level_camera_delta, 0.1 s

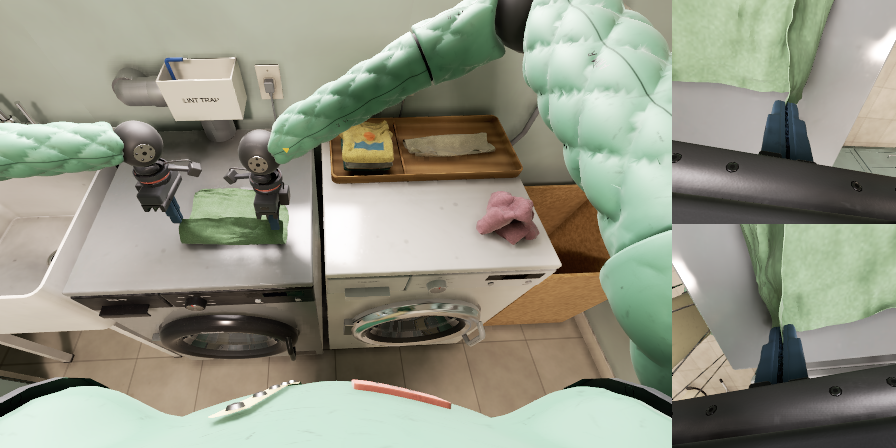R -148 657 436, 0 99 -17, 0 17 99, 2. L -389 643 445, 0 99 -16, 0 -16 -99, 1. Base. Head 0 56. Camera 722, 0 83 55, 100 0 0

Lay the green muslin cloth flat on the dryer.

R499506513488500500503 L499508516488500500499 B500500500
